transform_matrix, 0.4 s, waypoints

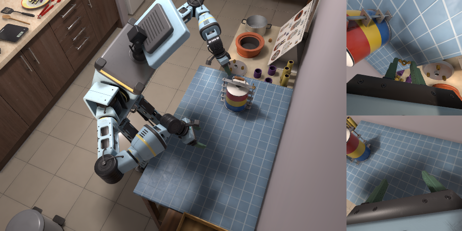R 505 -193 204, 51 35 -78, 57 -82 1, 92. L 471 336 104, 43 -4 -90, -59 74 -31, 32. Base. Camera 760 -824 1376, -30 49 -82, 91 41 -9
right matrix: 0.641 0.572 0.512 0.505 0.452 -0.820 0.350 -0.193 0.620 0.007 -0.785 0.204; gripper: 0.092
left matrix: -0.682 -0.590 0.431 0.471 -0.667 0.744 -0.038 0.336 -0.298 -0.314 -0.901 0.104; gripper: 0.032
base: 0.000 0.000 0.000

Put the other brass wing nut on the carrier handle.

right matrix: 0.641 0.572 0.512 0.505 0.452 -0.820 0.350 -0.193 0.620 0.007 -0.784 0.205
left matrix: -0.458 -0.800 0.389 0.473 -0.889 0.406 -0.213 0.305 0.012 -0.443 -0.897 0.154; gripper: 0.000
